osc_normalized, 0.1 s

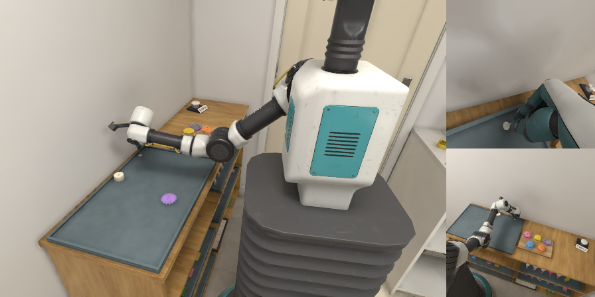R 629 -357 66, 4 -7 -100, 54 -84 8, 0, tips 15 39 125, 16 53 126, 6 44 73, -10 40 65, -21 39 59. Base. Camera 171 539 650, 9 -85 -52, -99 -13 4

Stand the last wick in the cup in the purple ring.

[-0.004, 0.002, 0.005, 0.000, 0.000, 0.000, 0.99, 0.000, 0.000, 0.000, 0.000, 0.000, 0.000, 0.000, 0.000, 0.000, 0.000, 0.000, 0.000, 0.000, 0.000, 0.000, 0.000, 0.000, 0.000]
